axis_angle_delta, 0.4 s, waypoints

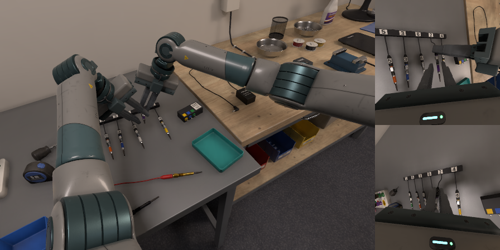R 866 -45 58, 31 38 -87, -50 -71 -49, 11. L 818 -12 80, 8 -49 -87, -20 -86 47, 27. Camera 312 175 548, 56 -42 -71, -64 -77 -5

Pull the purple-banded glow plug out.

right position: 0.0 0.0 0.0; gripper: 0.0
left position: 0.0 -0.1 0.0; gripper: 0.0
